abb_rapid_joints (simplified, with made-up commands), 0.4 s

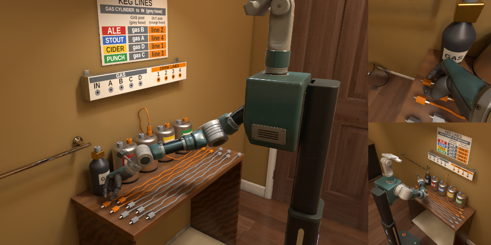R joints 46 -1 -64 53 29 -38 76, 631 194 46, -5 61 -79, 98 -12 -15, 13, tips 15 28 124, 15 67 125, 7 43 74, -10 41 66, -21 39 60. Torso joints 786. Base. Camera -152 961 727, 46 -83 -32, -87 -49 1
MoveAbsJ [45.9,-0.6,-63.9,52.9,28.8,-38.1,75.6], v10, fine, tool0;
g_MoveTo 12.6;
Set_thumb [14.8,27.6,124.0];
Set_index [15.1,66.9,125.0];
Set_middle [6.6,43.3,73.7];
Set_ring [-9.8,40.7,65.8];
Set_little [-21.3,39.1,59.6];
Set_torso [785.9];
Set_base [0.0,0.0,0.0];

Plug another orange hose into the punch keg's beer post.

MoveAbsJ [50.1,-3.8,-72.9,40.3,40.0,-28.4,71.8], v150, fine, tool0;
g_MoveTo 12.4;
Set_thumb [15.0,27.7,124.0];
Set_index [14.4,67.0,124.8];
Set_middle [6.6,43.4,73.9];
Set_ring [-9.8,40.8,65.5];
Set_little [-21.1,39.2,59.6];
Set_torso [784.8];
